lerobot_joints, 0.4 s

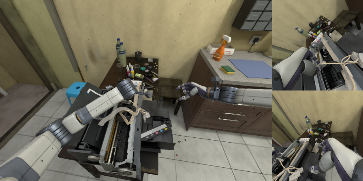R joints 111 60 -144 96 -141 -15 -60, 603 -247 1000, 7 82 -57, 100 -9 -1, 50, tips 15 3 124, 15 91 126, 6 44 74, -10 40 66, -21 39 59. L joints 51 17 -57 99 14 -96 46, 595 58 952, 7 21 -98, -100 8 -5, 0, tips 16 -37 125, 16 -58 126, 7 -45 63, -10 -43 56, -22 -42 52. Torso joints 732. Base. Camera 133 0 1450, 74 1 -68, 1 -100 0
{"right_j1.pos": 111.5, "right_j2.pos": 59.6, "right_j3.pos": -144.0, "right_j4.pos": 96.0, "right_j5.pos": -140.9, "right_j6.pos": -14.7, "right_j7.pos": -60.0, "right_grip.pos": 52, "right_thumb_x.pos": 15.2, "right_thumb_y.pos": 2.7, "right_thumb_z.pos": 124.5, "right_index_x.pos": 14.7, "right_index_y.pos": 91.1, "right_index_z.pos": 125.6, "right_middle_x.pos": 6.0, "right_middle_y.pos": 43.6, "right_middle_z.pos": 74.2, "right_ring_x.pos": -10.3, "right_ring_y.pos": 40.3, "right_ring_z.pos": 65.7, "right_little_x.pos": -21.1, "right_little_y.pos": 39.4, "right_little_z.pos": 59.3, "left_j1.pos": 51.3, "left_j2.pos": 16.8, "left_j3.pos": -57.2, "left_j4.pos": 99.4, "left_j5.pos": 14.1, "left_j6.pos": -96.1, "left_j7.pos": 46.0, "left_grip.pos": 0, "left_thumb_x.pos": 15.7, "left_thumb_y.pos": -37.1, "left_thumb_z.pos": 124.5, "left_index_x.pos": 15.7, "left_index_y.pos": -58.3, "left_index_z.pos": 125.6, "left_middle_x.pos": 6.7, "left_middle_y.pos": -44.9, "left_middle_z.pos": 63.0, "left_ring_x.pos": -9.8, "left_ring_y.pos": -42.6, "left_ring_z.pos": 56.2, "left_little_x.pos": -22.0, "left_little_y.pos": -41.6, "left_little_z.pos": 51.6, "t1.pos": 732.3, "forward.pos": 0.0, "left.pos": 0.0, "turn_left.pos": 0.0}

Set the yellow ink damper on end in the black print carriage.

{"right_j1.pos": 111.5, "right_j2.pos": 59.6, "right_j3.pos": -144.0, "right_j4.pos": 96.0, "right_j5.pos": -140.9, "right_j6.pos": -14.7, "right_j7.pos": -60.0, "right_grip.pos": 52, "right_thumb_x.pos": 15.2, "right_thumb_y.pos": 3.0, "right_thumb_z.pos": 124.5, "right_index_x.pos": 14.7, "right_index_y.pos": 91.1, "right_index_z.pos": 125.6, "right_middle_x.pos": 6.0, "right_middle_y.pos": 43.4, "right_middle_z.pos": 74.6, "right_ring_x.pos": -10.3, "right_ring_y.pos": 41.1, "right_ring_z.pos": 65.7, "right_little_x.pos": -20.7, "right_little_y.pos": 39.5, "right_little_z.pos": 59.5, "left_j1.pos": 51.2, "left_j2.pos": 16.8, "left_j3.pos": -57.3, "left_j4.pos": 98.7, "left_j5.pos": 13.9, "left_j6.pos": -95.2, "left_j7.pos": 45.9, "left_grip.pos": 0, "left_thumb_x.pos": 17.2, "left_thumb_y.pos": -47.0, "left_thumb_z.pos": 121.5, "left_index_x.pos": 16.8, "left_index_y.pos": -49.6, "left_index_z.pos": 122.8, "left_middle_x.pos": 6.6, "left_middle_y.pos": -44.9, "left_middle_z.pos": 62.8, "left_ring_x.pos": -9.9, "left_ring_y.pos": -42.7, "left_ring_z.pos": 55.8, "left_little_x.pos": -21.2, "left_little_y.pos": -41.2, "left_little_z.pos": 51.3, "t1.pos": 732.3, "forward.pos": 0.0, "left.pos": -0.1, "turn_left.pos": 0.0}
